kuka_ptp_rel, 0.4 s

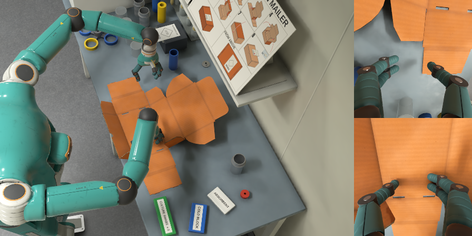R joints 93 19 -74 75 84 -80 58, 468 91 20, -1 12 -99, 96 26 2, 60, tips 0 -39 145, 12 38 147, -12 38 146. L joints 73 76 -63 81 -83 85 -145, 499 397 51, -7 -8 -99, -97 -23 8, 60, tips 0 39 146, 12 -37 147, -12 -38 146. Torso joints 467. Base. Camera 394 -814 1662, 11 52 -85, 99 -14 4

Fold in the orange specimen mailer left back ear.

R: PTP_REL {A1 0.00, A2 0.02, A3 0.00, A4 0.09, A5 -0.01, A6 0.00, A7 0.07}
R: GRIP(56.9)
L: PTP_REL {A1 0.37, A2 -4.74, A3 -0.97, A4 0.82, A5 -2.16, A6 -1.90, A7 4.98}
L: GRIP(59.8)
